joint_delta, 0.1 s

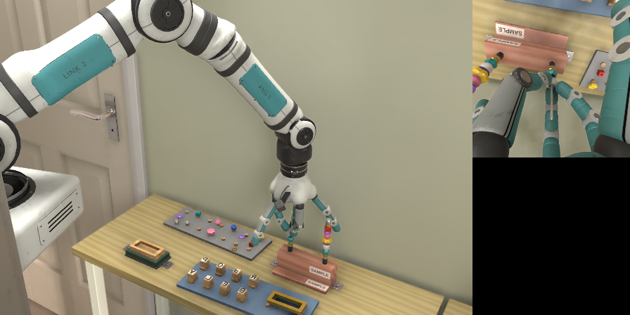R joints 46 55 84 0 39 -77, 486 -440 117, 2 -1 -100, 86 51 1, 10, tips 0 -12 147, 97 -32 141, 8 11 146, -7 11 147, -98 -32 140. Torso joints 813. Base. Camera -585 -613 832, 86 25 -44, 28 -96 0

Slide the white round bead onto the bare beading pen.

R500507498500493500490t500505498i500500500m498497498r503495497l500500500 B500500500
